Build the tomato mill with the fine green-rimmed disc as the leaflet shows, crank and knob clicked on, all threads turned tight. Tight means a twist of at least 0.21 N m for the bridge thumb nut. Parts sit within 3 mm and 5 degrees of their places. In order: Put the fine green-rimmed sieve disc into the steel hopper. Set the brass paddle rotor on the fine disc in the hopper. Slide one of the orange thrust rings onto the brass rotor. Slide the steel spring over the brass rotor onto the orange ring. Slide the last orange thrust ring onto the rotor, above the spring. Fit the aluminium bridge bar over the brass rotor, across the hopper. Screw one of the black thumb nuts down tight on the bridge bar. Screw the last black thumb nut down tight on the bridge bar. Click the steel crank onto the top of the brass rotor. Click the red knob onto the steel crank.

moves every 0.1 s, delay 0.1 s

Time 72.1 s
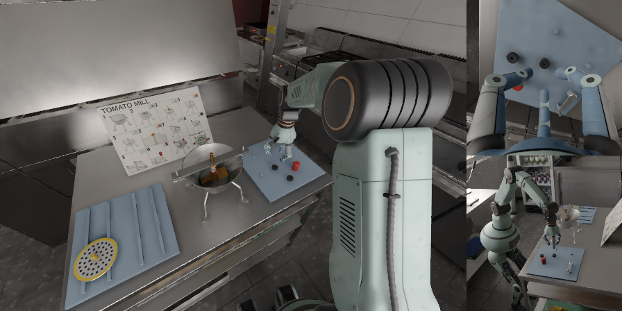C545 R551633379500600499464501593041t500471647i524515646m475515646e548530302

R500518500
hold
hold
R500500499
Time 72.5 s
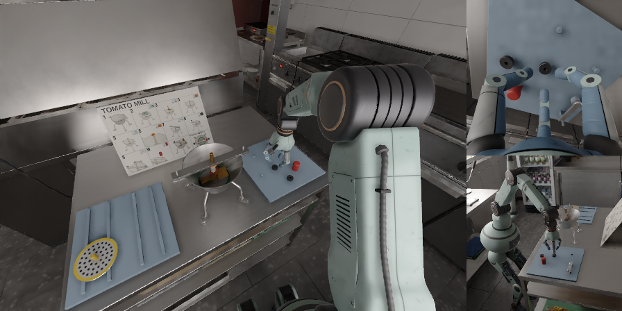C545 R551638379500600500464500593041t500471647i524515646m475515646e548531304

hold
R500504500t500503499i499499500m502499500
R499510501t500507498i494496498m506496498
R498517501t500502499i499499500m501499500
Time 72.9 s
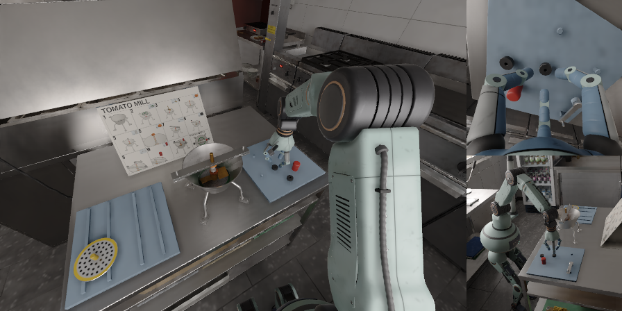C545 R551640379500600500464500593037t500474646i523514646m477514646e548532305

R499521501t500504499i495497499m504497499
R500519501t500498501i502501501m498501501
R500515500
R500508500
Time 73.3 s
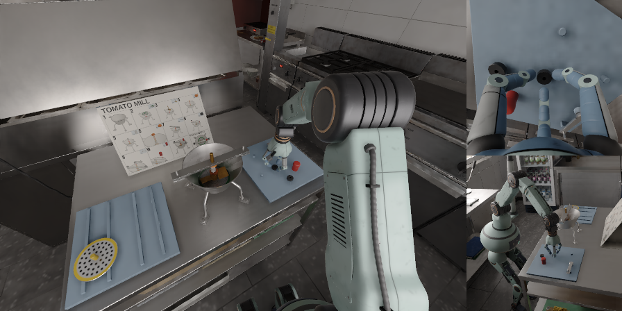C545 R550648379500600500464500593035t500474646i522513646m478513646e548535308

R500503500
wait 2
Rt500505500i497498500m503498500
hold
Rt500505500i497498500m504498500
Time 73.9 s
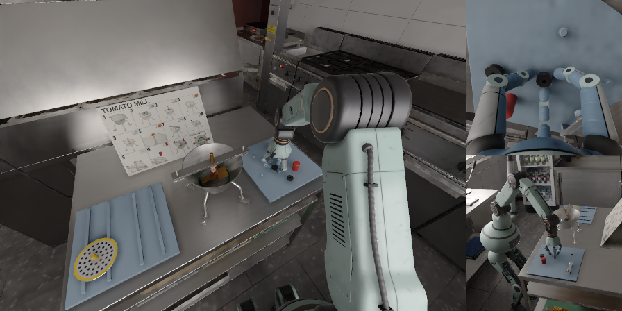C545 R550649379500600500464500593033t500476647i522513646m478513646e548536309

Rt500505500i497498500m504498500
Rt500505500i497498500m504498500
Rt500505500i497498500m504498500
Rt500500499i496498500m499500500
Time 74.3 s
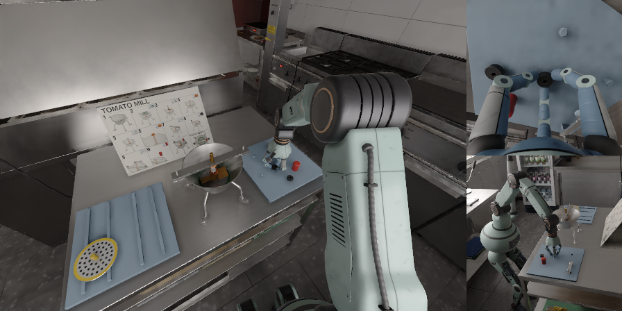C545 R550649379500600500464500593024t500482647i519511646m482511647e548536309

Rt500505497i494497497m506496497
Rt500510495i488493494m512492493
Rt500512495i487492493m515491492
Rm514492493
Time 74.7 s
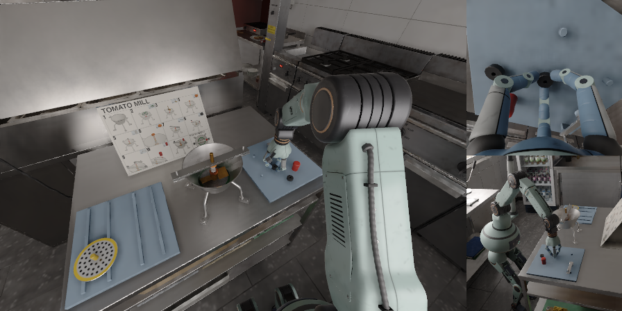C545 R550649379500600500464500593021t500483646i517510646m483510646e548536309

hold
Ri487492493m513493494
hold
hold
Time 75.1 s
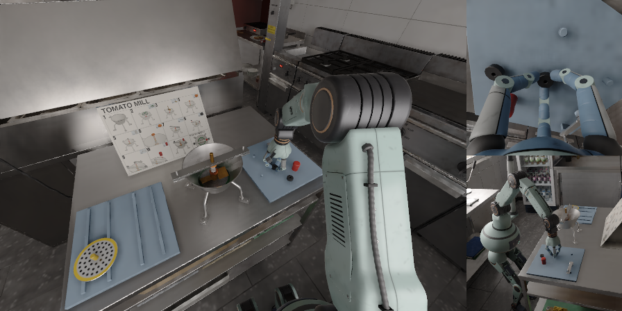C545 R550649379500600500464500593021t500483646i517510646m484510646e548536309

R500495500
R500488500500498500500
R499480499500491500500
R498472499500483500500
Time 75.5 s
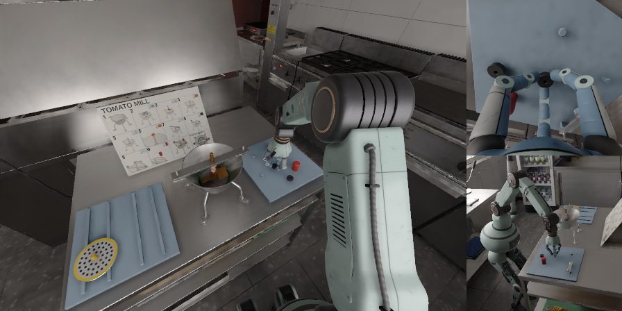C545 R550646379500600500461500592021t500483646i517510646m484510646e548533306

R496462499500474501500
R494453498500467501500
R490451495500464500500t500512494i485491491m515492492
R486451493500463500500t500513494i483490490m517491491
